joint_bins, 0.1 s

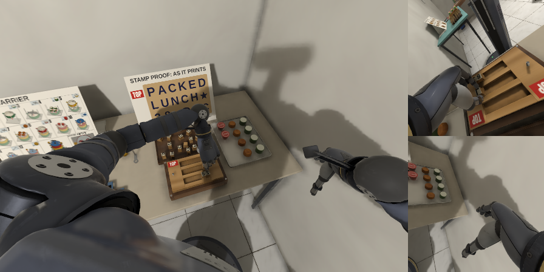R joints 52 45 -59 133 35 -98 69, 458 -146 261, 0 0 -100, 100 0 0, 96, tips 15 -12 123, 21 106 124, 4 106 125, -13 107 122, -28 104 102. L joints 33 40 -46 90 87 -95 -98, 410 199 79, 0 -1 -100, 67 74 -1, 11, tips 15 -29 124, 16 -64 125, 6 -45 63, -10 -43 56, -22 -42 51. Torso joints 784. Base. Head 29 52. Camera 115 37 708, 53 30 -79, 49 -87 0

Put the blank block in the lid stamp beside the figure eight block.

128 128 128 128 128 128 128 255 128 128 128 128 128 128 128 128 128 128 128 128 128 128 128 131 130 129 129 131 122 128 30 128 128 128 128 128 128 128 128 128 128 128 128 128 128 130 128 128 128 128 128 128
